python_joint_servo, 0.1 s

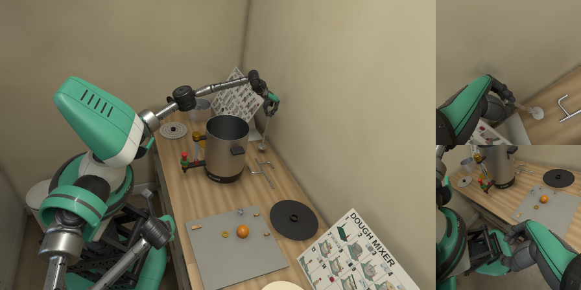R joints 82 75 -40 126 133 -93 29, 308 -169 233, -68 17 -71, 58 72 -38, 29, tips 15 25 124, 24 69 125, 6 69 125, -10 40 66, -21 39 60. L joints 129 57 -97 45 82 -72 14, 651 580 243, -1 -1 -100, -90 -44 1, 0, tips 15 -39 123, 23 -53 125, 6 -54 125, -9 -40 59, -21 -39 53. Torso joints 144. Base. Camera 575 -670 1034, -10 76 -64, 98 18 6
right.servo_j([1.430, 1.304, -0.690, 2.194, 2.320, -1.630, 0.500])
right.gripper.move(0.029)
right.move_thumb(0.015, 0.025, 0.124)
right.move_index(0.024, 0.069, 0.125)
right.move_middle(0.006, 0.069, 0.125)
right.move_ring(-0.010, 0.040, 0.066)
right.move_little(-0.021, 0.039, 0.060)
left.servo_j([2.244, 0.998, -1.698, 0.791, 1.426, -1.262, 0.240])
left.gripper.move(0.000)
left.move_thumb(0.015, -0.039, 0.123)
left.move_index(0.023, -0.053, 0.125)
left.move_middle(0.006, -0.054, 0.125)
left.move_ring(-0.009, -0.040, 0.059)
left.move_little(-0.021, -0.039, 0.053)
torso.move(0.144)
base.move(0.000, 0.000, 0.000)

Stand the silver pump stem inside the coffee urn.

right.servo_j([1.428, 1.306, -0.691, 2.195, 2.319, -1.628, 0.498])
right.gripper.move(0.030)
right.move_thumb(0.015, 0.024, 0.124)
right.move_index(0.024, 0.068, 0.125)
right.move_middle(0.006, 0.070, 0.125)
left.servo_j([2.353, 1.025, -1.691, 0.828, 1.431, -1.366, 0.177])
left.move_thumb(0.016, -0.048, 0.120)
left.move_index(0.023, -0.048, 0.123)
left.move_middle(0.006, -0.049, 0.123)
left.move_ring(-0.010, -0.041, 0.057)
left.move_little(-0.021, -0.040, 0.052)
